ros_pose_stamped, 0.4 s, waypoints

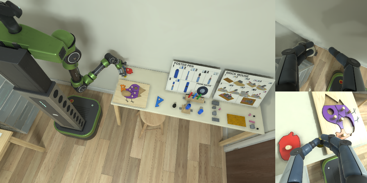R 319 -519 835, -32 -53 -78, -95 15 29, 3, tips 0 -11 145, 12 7 144, -12 12 147. L 408 410 871, 48 43 -77, 36 -89 -27, 39, tips 0 29 145, 12 -27 146, -12 -27 146. Base. Camera -540 -765 2176, 46 6 -88, 20 -98 4
right_pose: {position: {x: 0.3193, y: -0.5195, z: 0.8345}, orientation: {x: 0.645, y: -0.689, z: 0.089, w: 0.318}}
right_gripper: {position: 0.0035}
right_thumb: {thumb_x: 0.0000, thumb_y: -0.0109, thumb_z: 0.1448}
right_index: {index_x: 0.0115, index_y: 0.0073, index_z: 0.1440}
right_middle: {middle_x: -0.0115, middle_y: 0.0120, middle_z: 0.1474}
left_pose: {position: {x: 0.4078, y: 0.4098, z: 0.8707}, orientation: {x: -0.930, y: -0.138, z: -0.284, w: 0.188}}
left_gripper: {position: 0.0393}
left_thumb: {thumb_x: 0.0000, thumb_y: 0.0289, thumb_z: 0.1451}
left_index: {index_x: 0.0115, index_y: -0.0275, index_z: 0.1464}
left_middle: {middle_x: -0.0115, middle_y: -0.0275, middle_z: 0.1464}
base: {forward: 0.0000, left: 0.0000, turn_left: 0.000}

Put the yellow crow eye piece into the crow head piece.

right_pose: {position: {x: 0.2506, y: -0.6202, z: 0.8399}, orientation: {x: 0.750, y: -0.569, z: 0.112, w: 0.319}}
right_gripper: {position: 0.0000}
right_thumb: {thumb_x: 0.0000, thumb_y: -0.0041, thumb_z: 0.1422}
right_index: {index_x: 0.0115, index_y: 0.0069, index_z: 0.1439}
right_middle: {middle_x: -0.0115, middle_y: 0.0014, middle_z: 0.1433}
left_pose: {position: {x: 0.4077, y: 0.4096, z: 0.8709}, orientation: {x: -0.930, y: -0.138, z: -0.284, w: 0.189}}
left_thumb: {thumb_x: 0.0000, thumb_y: 0.0290, thumb_z: 0.1451}
